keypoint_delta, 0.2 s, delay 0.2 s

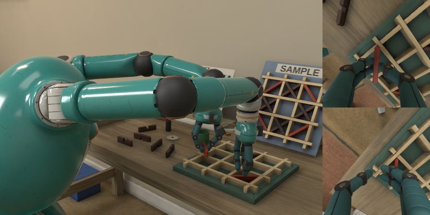R 242 447 905, 0 100 -1, -3 1 100, 18, tips 0 -18 146, 12 17 146, -12 17 146. L 152 455 1086, -8 100 2, 100 7 5, 6, tips 0 12 145, 12 -11 146, -12 -11 146. Base. Camera 1320, 0 28 96, 100 0 0

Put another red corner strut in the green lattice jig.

R491498483499500496499500505t500500500i500499500m500500500 L501516489497500498509501500t500476487i500520491m500520490 B500500500
